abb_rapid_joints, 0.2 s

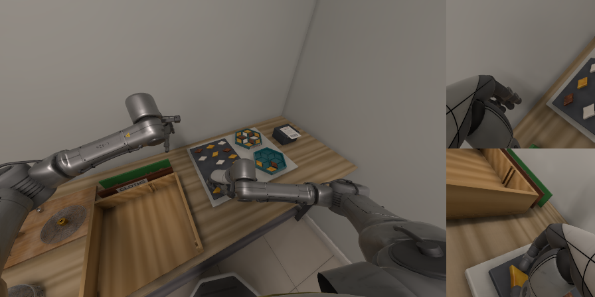R joints 34 42 -64 124 28 -63 34, 505 -54 29, 0 0 -100, 65 76 0, 13, tips 16 30 122, 18 71 124, 7 47 80, -11 43 71. L joints 60 45 -54 117 41 -93 73, 661 126 239, 0 0 -100, -100 0 0, 104, tips 9 10 133, 25 -112 135, 6 -113 135, -11 -113 131. Torso joints 774. Camera 137 -14 657, 71 -13 -69, -17 -98 0
T_ROB_R: MoveAbsJ [34.1,41.9,-64.0,123.8,28.4,-62.6,33.6], vmax, fine, tool0;
T_ROB_R: g_MoveTo 13.2;
T_ROB_R: Set_thumb [16.2,29.6,122.5];
T_ROB_R: Set_index [18.0,70.7,124.3];
T_ROB_R: Set_middle [7.0,47.2,80.2];
T_ROB_R: Set_ring [-10.7,43.4,71.4];
T_ROB_L: MoveAbsJ [59.7,45.2,-54.2,117.3,41.1,-92.5,73.1], vmax, fine, tool0;
T_ROB_L: g_MoveTo 103.7;
T_ROB_L: Set_thumb [8.8,9.9,133.1];
T_ROB_L: Set_index [24.9,-112.5,134.8];
T_ROB_L: Set_middle [6.5,-112.6,135.3];
T_ROB_L: Set_ring [-11.4,-113.3,131.3];
Set_torso [774.5];

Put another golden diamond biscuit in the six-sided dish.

T_ROB_R: g_MoveTo 0.0;
T_ROB_R: Set_thumb [17.0,33.2,122.5];
T_ROB_R: Set_index [18.5,66.8,123.3];
T_ROB_R: Set_middle [7.0,47.5,79.4];
T_ROB_R: Set_ring [-10.7,43.5,70.8];
